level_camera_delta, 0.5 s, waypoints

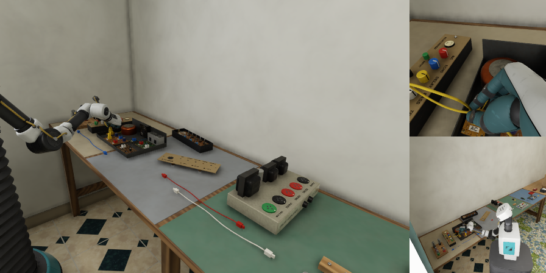R -548 454 1309, -45 76 46, 71 0 71, 0, tips 14 37 126, 16 52 126, 7 43 68, -10 40 61, -21 40 54. Base. Camera 522, 2 35 94, 100 -5 0

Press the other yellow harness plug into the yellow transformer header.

R500516498500500500501t502515495i502487495m500501495r500501496l500501497 B500501500
